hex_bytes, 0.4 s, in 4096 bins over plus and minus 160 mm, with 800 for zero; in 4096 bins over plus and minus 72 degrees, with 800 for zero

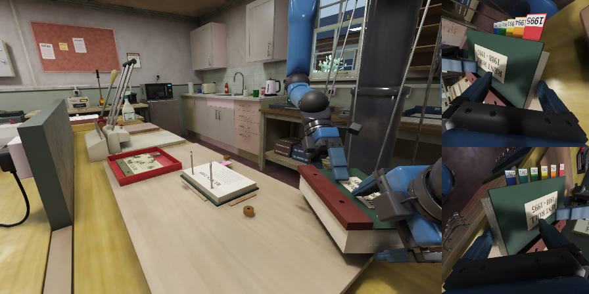R 256 237 448, -2 76 -65, -1 -65 -76, 94. L 253 235 294, 1 75 66, -1 66 -75, 94. Base. Camera 321, -1 30 95, 100 3 0

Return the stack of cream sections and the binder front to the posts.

7E67FA7E77F78087FA0007EB7E88018027FB7FC000800800800
